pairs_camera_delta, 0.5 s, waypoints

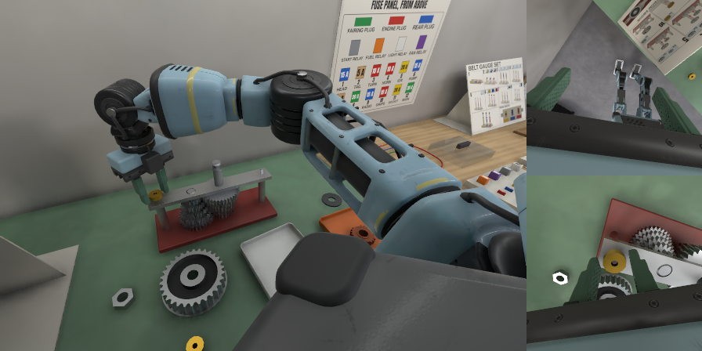R -248 39 559, 0 81 59, 59 -48 65, 39. L -414 139 -32, 0 81 58, 59 -47 65, 110. Base. Head -54 36. Camera 493, 0 -81 -58

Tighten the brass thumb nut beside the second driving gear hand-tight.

R: position x=+0 y=+0 z=+0 rotation rx=+0.0 ry=+0.8 rz=+0.5 grip=-39 | L: position x=+0 y=+0 z=+0 | base forward=+0 left=+0 turn_left=+0.0 | head pan=+0.1 tilt=+0.0
